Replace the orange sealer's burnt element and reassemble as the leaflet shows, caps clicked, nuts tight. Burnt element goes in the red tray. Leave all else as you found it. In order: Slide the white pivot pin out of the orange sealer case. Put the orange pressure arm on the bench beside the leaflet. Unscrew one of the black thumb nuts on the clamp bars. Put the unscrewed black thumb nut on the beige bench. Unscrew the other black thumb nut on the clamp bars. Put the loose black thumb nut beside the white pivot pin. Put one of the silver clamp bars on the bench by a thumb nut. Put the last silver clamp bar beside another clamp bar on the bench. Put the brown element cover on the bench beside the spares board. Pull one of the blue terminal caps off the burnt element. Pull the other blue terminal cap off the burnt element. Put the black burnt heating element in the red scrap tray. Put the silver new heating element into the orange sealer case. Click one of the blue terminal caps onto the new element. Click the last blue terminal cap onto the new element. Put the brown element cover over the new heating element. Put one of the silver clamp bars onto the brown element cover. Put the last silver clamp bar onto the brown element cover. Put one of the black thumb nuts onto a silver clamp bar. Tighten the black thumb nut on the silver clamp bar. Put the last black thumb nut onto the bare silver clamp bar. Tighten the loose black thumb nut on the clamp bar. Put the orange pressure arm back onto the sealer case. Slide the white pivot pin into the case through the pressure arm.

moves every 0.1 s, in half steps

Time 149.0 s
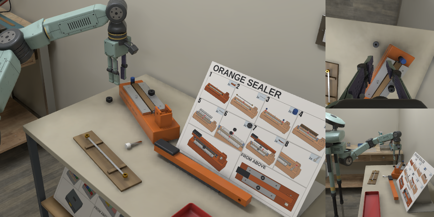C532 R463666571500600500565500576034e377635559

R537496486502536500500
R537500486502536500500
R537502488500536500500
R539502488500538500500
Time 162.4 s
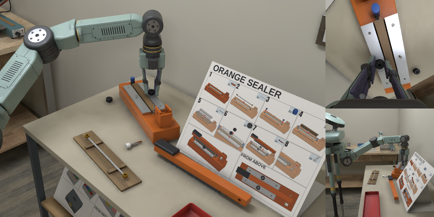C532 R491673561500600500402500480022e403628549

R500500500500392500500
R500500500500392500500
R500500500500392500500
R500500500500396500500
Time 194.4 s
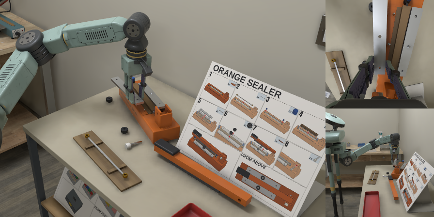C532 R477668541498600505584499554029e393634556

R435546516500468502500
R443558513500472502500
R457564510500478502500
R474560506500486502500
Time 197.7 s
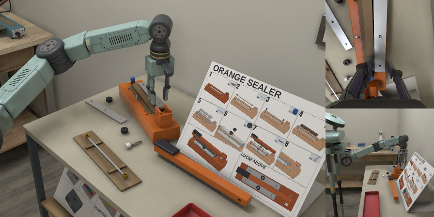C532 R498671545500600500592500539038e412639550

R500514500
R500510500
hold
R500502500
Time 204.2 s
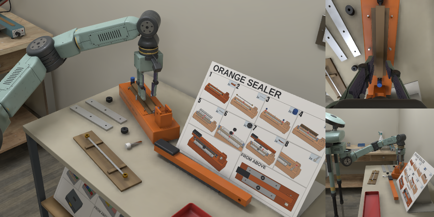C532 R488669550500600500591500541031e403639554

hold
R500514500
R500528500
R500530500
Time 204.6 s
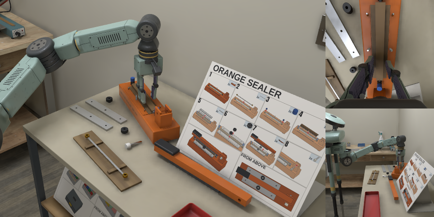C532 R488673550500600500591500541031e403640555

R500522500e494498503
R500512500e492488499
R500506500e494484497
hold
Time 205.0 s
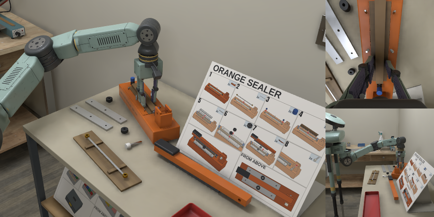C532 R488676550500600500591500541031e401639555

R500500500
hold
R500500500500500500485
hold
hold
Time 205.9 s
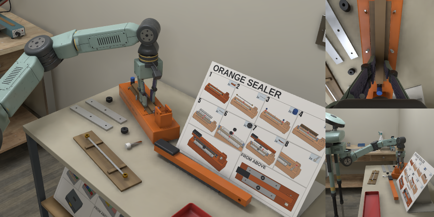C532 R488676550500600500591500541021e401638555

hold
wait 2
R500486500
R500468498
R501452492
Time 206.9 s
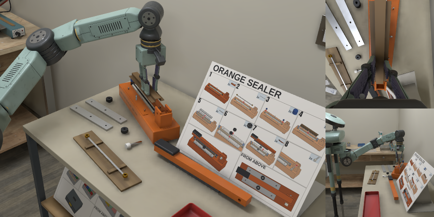C532 R490659542500600500590500543021e406630549

R519474406500488500500
R521488402500488500500
R523496401500488500500
R523502401500488500500
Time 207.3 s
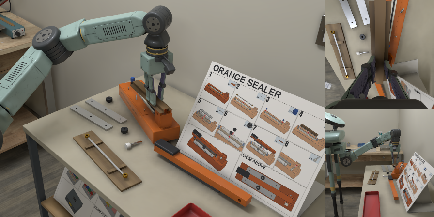C532 R496656518500600501585499553021e413626542

R521508402498488500500
R521512400498488500500
R521514404500490500500
R521518402500490500500
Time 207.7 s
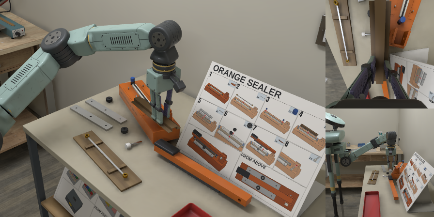C532 R500659496500600501580500560021e422624535

R521524404500488498500
R521532406498488498500
R520540412498490500500
R518552418500490500500
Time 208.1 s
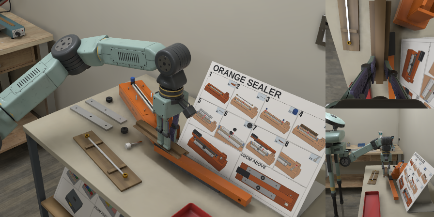C532 R505665478500600500575500566021e431625526

R515562428500492498500
R511570447498494498500
R509574463498496500500
R504562480500498500500
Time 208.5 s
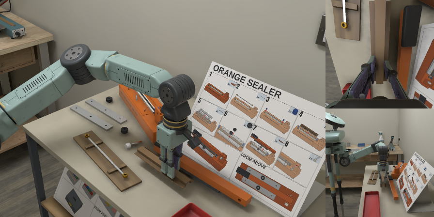C532 R508682465500600500572500570021e438631522

R501548492
R500534498
R500524500
R500514500
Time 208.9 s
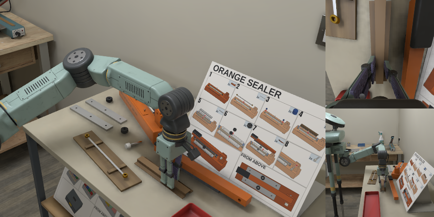C532 R508689464500600500572500570021e439634522

R500506500500500500510
R500500500500500500509
hold
R500500500
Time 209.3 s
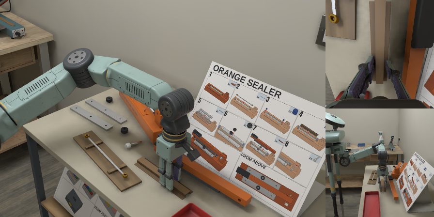C532 R508689464500600500572500570030e439635522

hold
hold
hold
R500478502
R498452504
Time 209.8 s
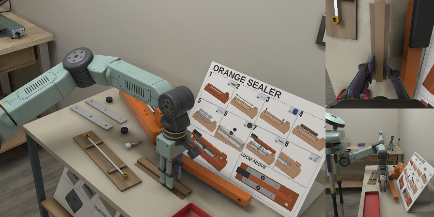C532 R508686464500600500572500570030e439634522

R495426515
R493414529500502500495
R487416549500504500500
R480428566500506500500
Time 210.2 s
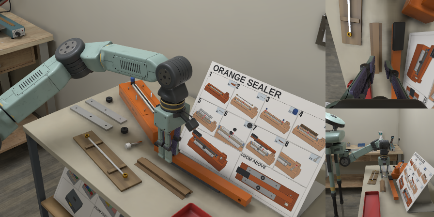C532 R505668472501600500573499568025e434627523

R478442582500508500500
R474456591500508502500
R473468599500508502500
R471476601500508500500
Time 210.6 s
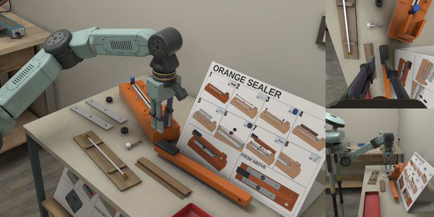C532 R499659493501600500577500564025e424624532

R472486603500508500500
R473492601502508502500
R474496603502508502500
R471500601500510500500
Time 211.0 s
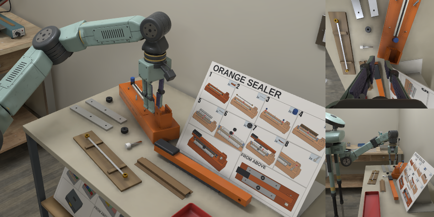C532 R493657515501600500581500558025e413625542

R471504601500510500500
R473504601502508502500
R471506601502508502500
R471506601500508500500
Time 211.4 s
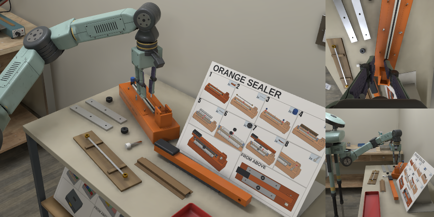C532 R487659538500600500585500553025e404629549

R472506605500508500500
R472506603502508500500
R473508599502508500500
R473506601500508502500
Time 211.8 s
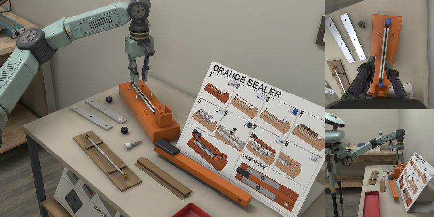C532 R480660561500600499588500547025e397632554

R473506599500508502500
R473508595502508500500
R476514587502508500500
R483520570502506500500
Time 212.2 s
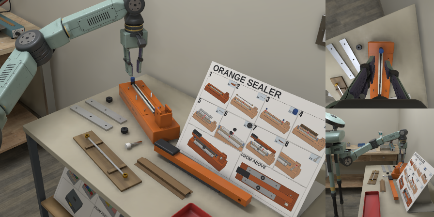C532 R475662579500600499591500542025e394634555

R490524543502504500500
R496524518
R499516506
hold
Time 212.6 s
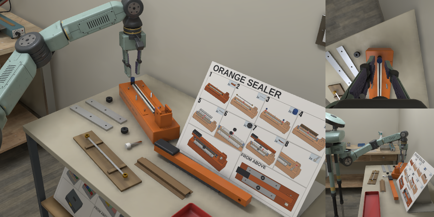C532 R473666585500600500591500540025e393637557

hold
hold
hold
R500514498
R500528498
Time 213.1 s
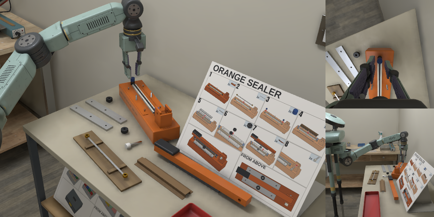C532 R473668584500600500591500541025e393637557

R500530500
R500522500
R500512500
R500506500
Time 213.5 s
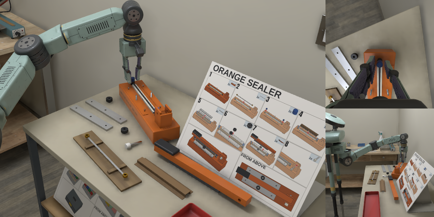C532 R473673585500600500591500541025e392640558

hold
hold
R500500500500500500483
hold
hold
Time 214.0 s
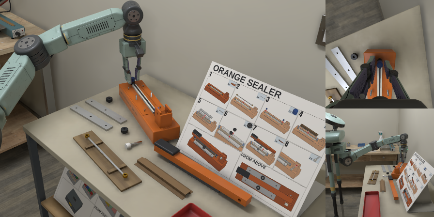C532 R473673585500600500591500541020e391640558

hold
hold
hold
hold
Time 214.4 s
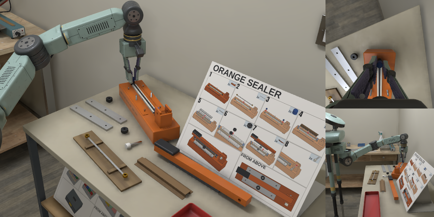C532 R473673585500600500591500541014e391640558

hold
R500498500
R500494500
R500490500
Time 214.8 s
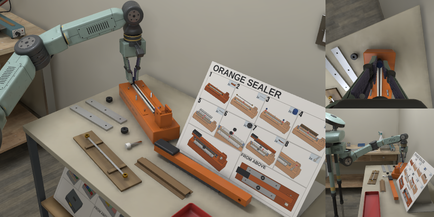C532 R473673585500600500591500541014e392640558

R500484500
R500486498
R500490500
R500490500
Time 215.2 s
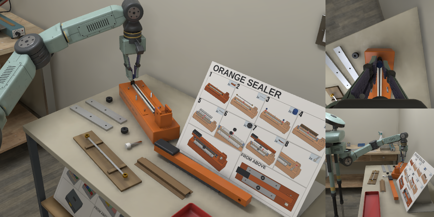C532 R473670584500600500591500541014e392638557

hold
hold
hold
R499490492
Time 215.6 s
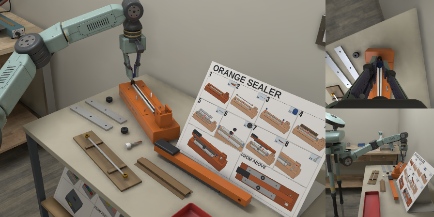C532 R473669584500600500591500541014e393638557

R498480480
R498490458
R496508438
R497518430
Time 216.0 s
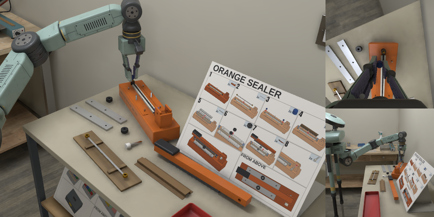C532 R473668576500600501591500541014e389637558

R496520436
R497524452
R500528474
R501526490
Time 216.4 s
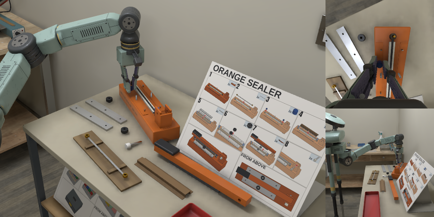C532 R472673565500600501591500541014e386639559

R500520498
R500512500
R500506500500500500510
R500502500500500500509
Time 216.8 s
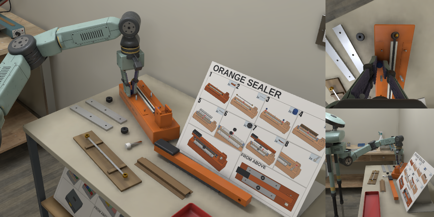C532 R472676565500600500591500541015e386640560

hold
hold
hold
hold
R500480498
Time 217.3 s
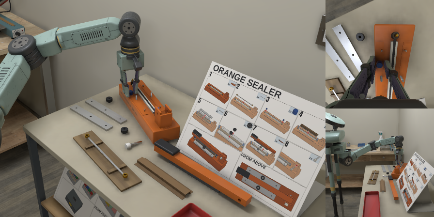C532 R472676565500600500591500541023e386640560

R503460494
R518458474
R536466452500500500503
R550480433500500500503
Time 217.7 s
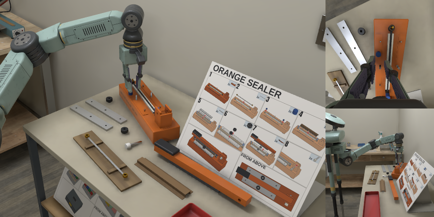C532 R477668559500600500591500541023e391636557

R557492422500500500503
R559498418
R557498420
R548498431
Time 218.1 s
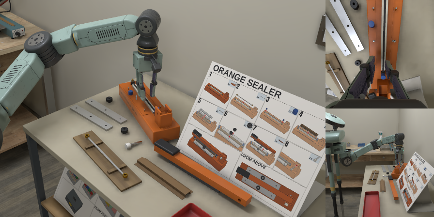C532 R489667542500600500591500541026e404634551

R541498442
R530500459
R519500472
R509500489
